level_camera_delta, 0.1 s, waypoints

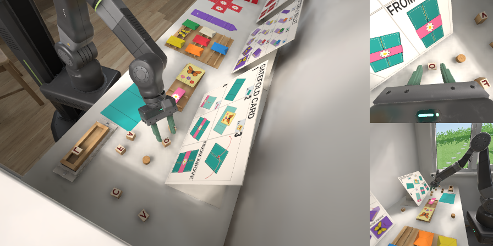R 21 564 291, 32 85 -43, -80 0 -60, 46. Base. Camera 622, 13 85 51, 99 -15 0

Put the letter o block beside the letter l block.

R500506498500501500500 B500500500
